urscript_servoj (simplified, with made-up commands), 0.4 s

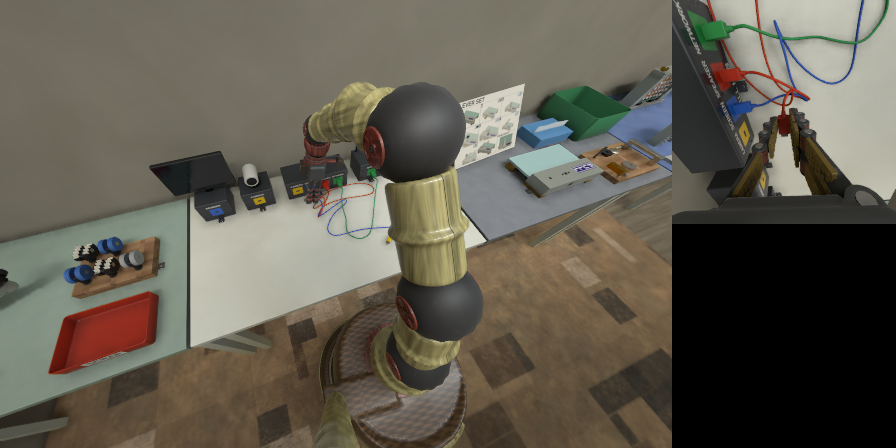R joints -10 16 15 95 11 53 -87, 598 144 94, -1 16 -99, -100 0 1, 18. Torso joints 68. Base. Camera 45 177 746, 53 -12 -84, -22 -98 0
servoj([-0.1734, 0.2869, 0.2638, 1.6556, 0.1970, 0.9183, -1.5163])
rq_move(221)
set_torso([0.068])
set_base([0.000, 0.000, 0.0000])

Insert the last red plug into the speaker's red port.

servoj([0.0046, 0.2427, 0.2794, 1.6976, 0.1842, 0.8812, -1.3232])
rq_move(237)
set_base([0.000, 0.000, 0.0001])
